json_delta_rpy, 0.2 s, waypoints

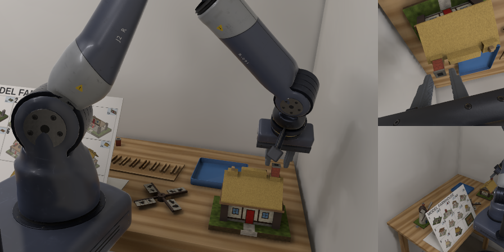R 359 -373 991, 53 8 -84, -15 99 0, 31. Base. Camera -396 -392 1305, 90 29 -32, 32 -94 6

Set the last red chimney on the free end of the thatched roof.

{"arm": {"position": {"x": 12.1, "y": 18.3, "z": 19.2}, "rotation": {"roll": 0.1, "pitch": 0.0, "yaw": -2.8}}, "base": {"forward": 0.1, "left": 0.2, "turn_left": 0.0}}
